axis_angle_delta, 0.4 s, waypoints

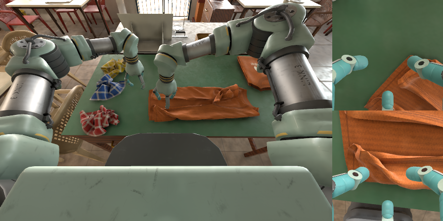R 451 1 917, 1 2 -100, -38 -92 -2, 59, tips 0 -37 147, 32 19 147, -32 19 147. L 585 166 906, -1 2 -100, 94 -34 -1, 62, tips 0 39 147, 34 -20 147, -34 -20 147. Base. Head 0 58. Camera 96 1 1387, 53 0 -85, 0 -100 0

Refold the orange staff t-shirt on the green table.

right position: -5.1 8.2 -3.3; rotation: 0.06 -0.01 1.00 17.1; gripper: 5.9; thumb: 0.0 0.0 0.0; index: 0.0 0.0 0.0; middle: 0.0 0.0 0.0
left position: 3.3 -7.0 -2.2; rotation: 0.15 -0.03 -0.99 5.5; gripper: 5.9; thumb: 0.0 -0.2 0.0; index: -0.2 0.1 0.0; middle: 0.2 0.1 0.0
base: 0.0 0.0 0.0
head: -0.2 -0.1
